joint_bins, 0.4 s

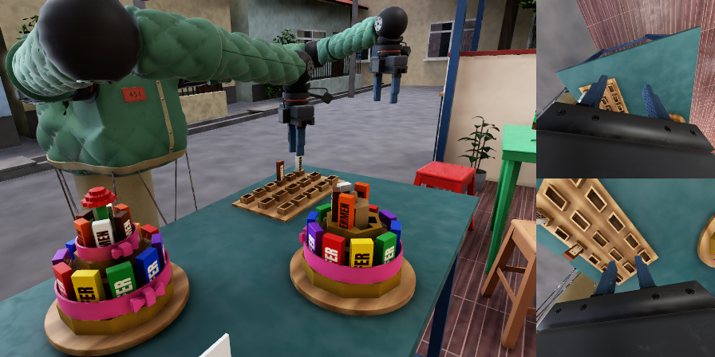R joints 97 18 -97 112 -86 83 35, 612 124 160, 0 0 -100, 85 -53 0, 32. L joints 97 64 -87 104 -85 98 -82, 748 424 266, 0 0 -100, 85 -53 0, 62. Torso joints 624. Base. Camera 1057 -617 391, -56 76 -34, 81 58 -4

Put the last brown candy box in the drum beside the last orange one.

124 106 129 138 122 127 106 74 128 128 128 128 128 128 128 144 128 128 128 128
